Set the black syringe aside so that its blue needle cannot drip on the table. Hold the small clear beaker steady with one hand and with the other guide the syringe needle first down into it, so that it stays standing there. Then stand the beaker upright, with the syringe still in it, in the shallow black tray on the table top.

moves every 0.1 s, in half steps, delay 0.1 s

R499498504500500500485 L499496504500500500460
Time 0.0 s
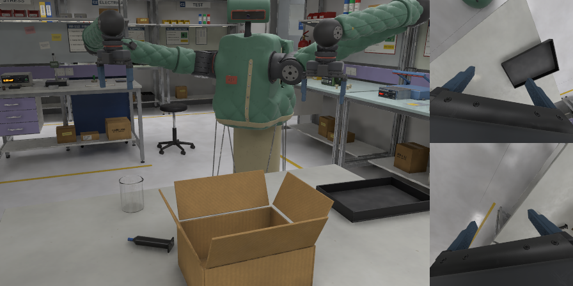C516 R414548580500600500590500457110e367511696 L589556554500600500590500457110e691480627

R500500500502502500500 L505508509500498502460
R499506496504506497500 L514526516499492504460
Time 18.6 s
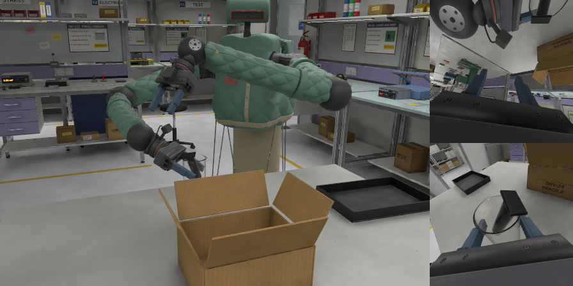C516 R491603514584543468464500407069e401568652 L462554509460573445581500442060e602549567

R610494512
R606492510
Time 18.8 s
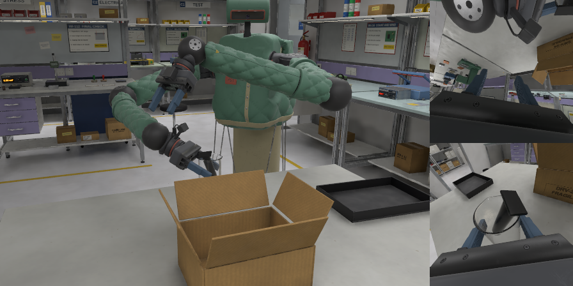C516 R503602515584543468464500407069e404567649 L462554509460573445581500441060e602549567

R606492510
R606492510
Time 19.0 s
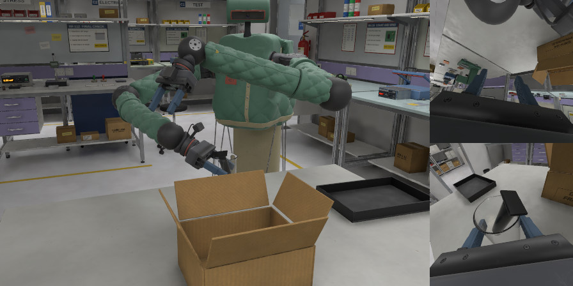C516 R515602516584543468464500407069e408566646 L462554509460573445581500442060e602549567

R608494512
R607494512
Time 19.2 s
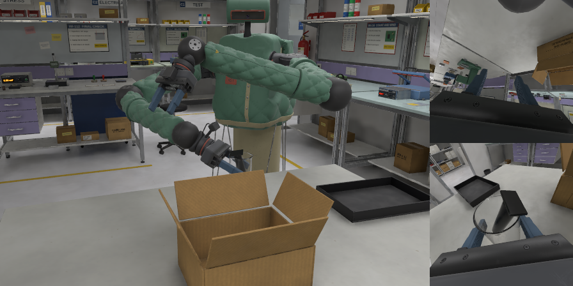C516 R527602516585543468464500407069e412565643 L461554509460573445581500441060e602549567

R608492512
R606492510e571498460
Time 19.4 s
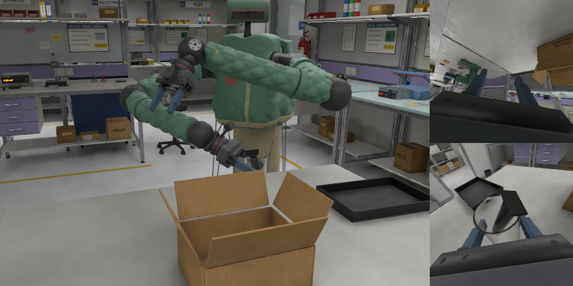C516 R538602517585543468464500407069e417564639 L462554509460573445581500442060e602549567

R608494510e574494462
R608492510
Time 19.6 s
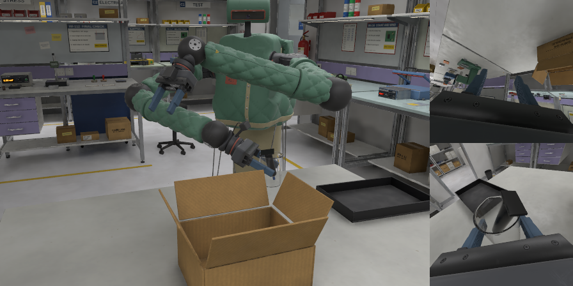C516 R550601518585543468465500406069e423563636 L462554509460573445581500442060e602549567

R608494512
R608494512
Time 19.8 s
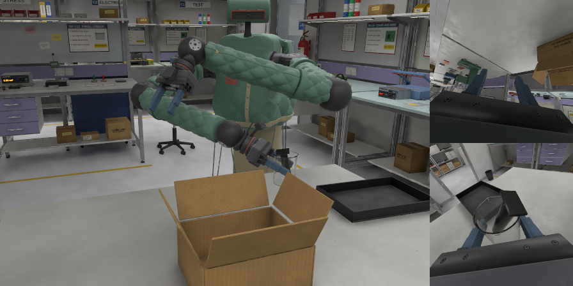C516 R562601518585543468465500407069e430560632 L462554509460573445581500442060e602549567

R604496510
R608498512
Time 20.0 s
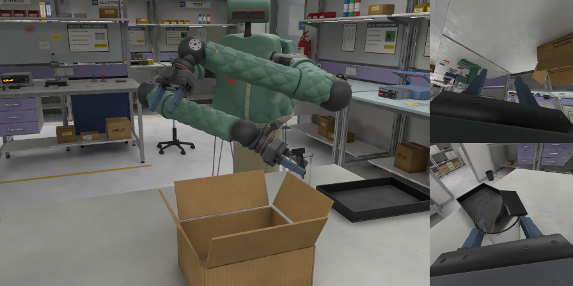C516 R573601519585543468465500406069e438558629 L462554509460573445581500442060e601549567

R608500512
R608500510
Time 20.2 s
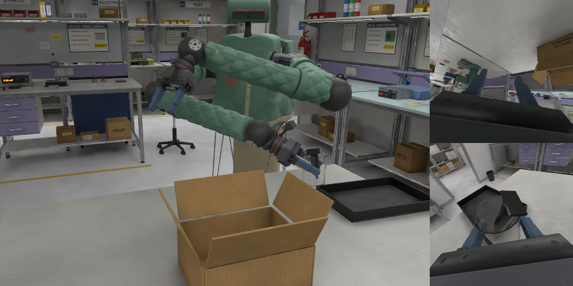C516 R585602520585543468465500406069e446557626 L462554509460573445581500442060e601549567

R600504509
R594506510
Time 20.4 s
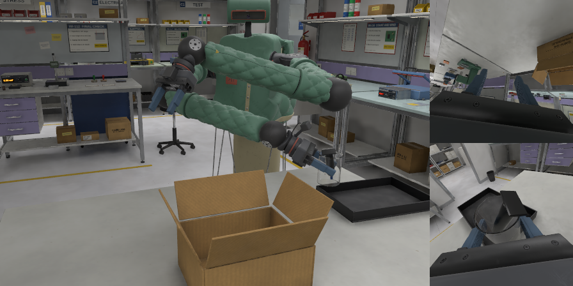C516 R596603521585543468465500406069e455556623 L462554509460573445581500442060e601549567

R574508510
R554508509
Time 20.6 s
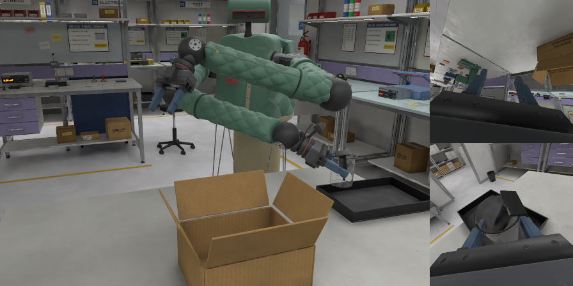C516 R606604521585543468465500406069e463556621 L462554509460573445581500442060e601549567

R525502505
hold
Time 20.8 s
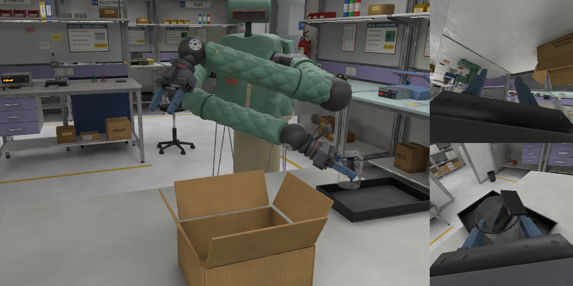C516 R611605522585543468464500407069e468557621 L462554509460573445581500441060e601549567

hold
L499496504
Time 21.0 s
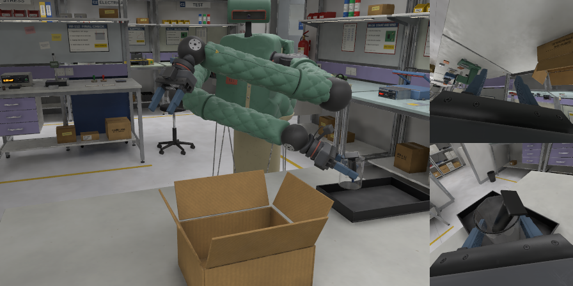C516 R611605521585543468464500407069e470557621 L461554509460573445581500442060e601549567

hold
hold
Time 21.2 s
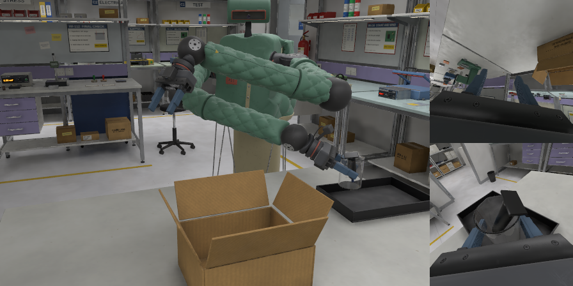C516 R611605522585543468464500407069e470557621 L461554509460573445581500442060e601549567

R501492506
R499490508
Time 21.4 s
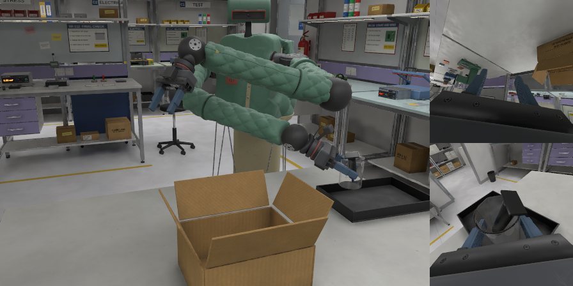C516 R611605522585543468464500407069e470557620 L462554509460573445581500442060e601549567

L499496504
hold
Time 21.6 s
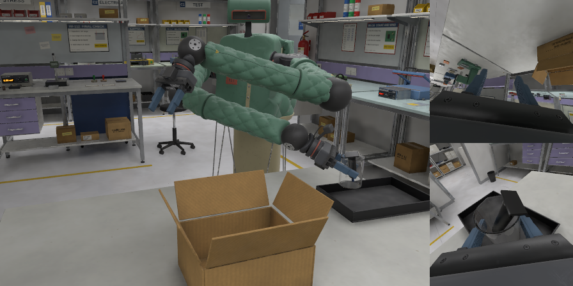C516 R611605522585543468464500407069e469556620 L461554509460573445581500441060e601549567

hold
hold
R501508504
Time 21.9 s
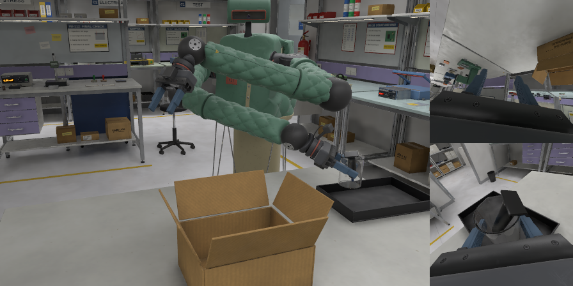C516 R611605522585543468464500407069e469556620 L461554509460573445581500441060e601549567

R501524504
R499536504
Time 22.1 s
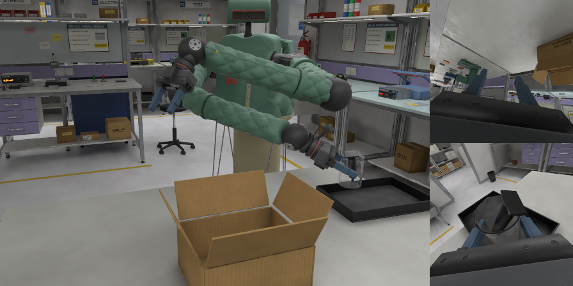C516 R611606522585543468464500407069e469557621 L462554509460573445581500441060e601549567

R499540504
R499534504
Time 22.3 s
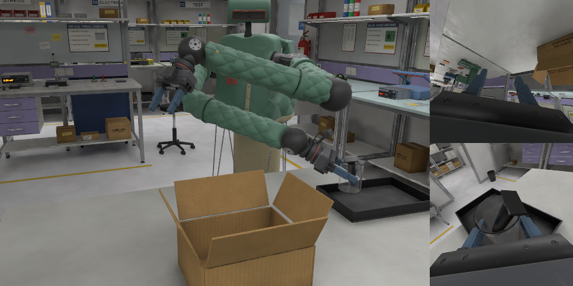C516 R611610522585543468465500407069e470561621 L462554509460573445581500442060e601549567

R501528504
R498516502
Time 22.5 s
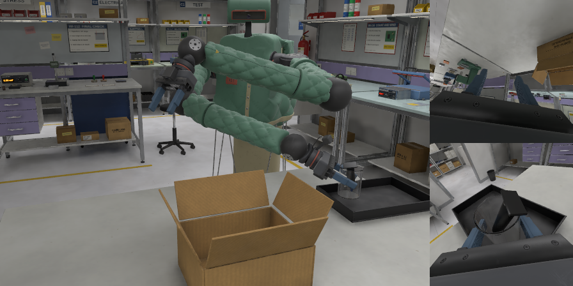C516 R611615522585543468465500406069e471564622 L462554509460573445581500442060e601549567

R499510504
R499504504
